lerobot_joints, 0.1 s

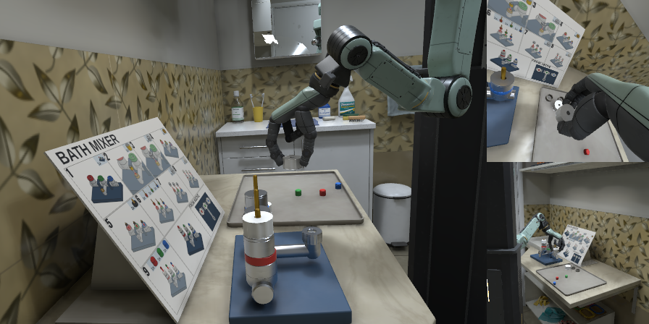R joints 23 1 117 -33 -97 51, 448 -261 158, -1 -1 -100, 11 -99 1, 36, tips 19 28 149, 31 83 150, 8 84 150, -13 52 67. Torso joints 753. Base. Camera 1104 140 337, -75 -62 -23, -63 78 -7
{"j1.pos": 22.6, "j2.pos": 1.0, "j3.pos": 116.8, "j4.pos": -32.5, "j5.pos": -96.7, "j6.pos": 51.2, "grip.pos": 31, "thumb_x.pos": 19.3, "thumb_y.pos": 28.2, "thumb_z.pos": 148.6, "index_x.pos": 30.6, "index_y.pos": 82.9, "index_z.pos": 149.7, "middle_x.pos": 8.3, "middle_y.pos": 84.1, "middle_z.pos": 149.6, "ring_x.pos": -13.4, "ring_y.pos": 52.0, "ring_z.pos": 67.0, "t1.pos": 753.3, "forward.pos": 0.0, "left.pos": 0.0, "turn_left.pos": 0.0}

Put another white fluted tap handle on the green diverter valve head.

{"j1.pos": 18.3, "j2.pos": 7.2, "j3.pos": 112.4, "j4.pos": -33.5, "j5.pos": -100.1, "j6.pos": 53.3, "grip.pos": 19, "thumb_x.pos": 20.4, "thumb_y.pos": 40.6, "thumb_z.pos": 146.3, "index_x.pos": 29.7, "index_y.pos": 76.8, "index_z.pos": 148.5, "middle_x.pos": 7.8, "middle_y.pos": 78.3, "middle_z.pos": 147.8, "ring_x.pos": -13.4, "ring_y.pos": 51.4, "ring_z.pos": 67.8, "t1.pos": 753.3, "forward.pos": -0.1, "left.pos": 0.0, "turn_left.pos": 0.0}
